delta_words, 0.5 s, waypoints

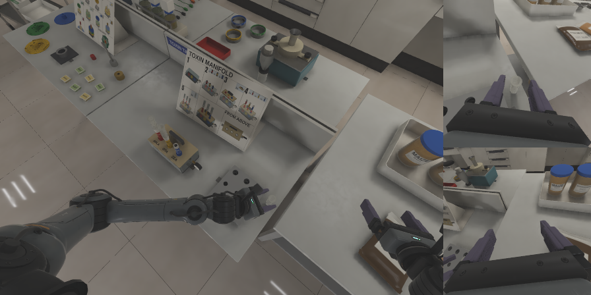R 441 556 93, 24 58 78, 95 0 -30, 94. L 165 725 163, 77 58 26, 32 0 -95, 49. Base. Head 29 63. Camera 836, 0 89 46, 100 0 0

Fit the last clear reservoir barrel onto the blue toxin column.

R right 0 L right 17 down 43 away 5 close 6 E501500
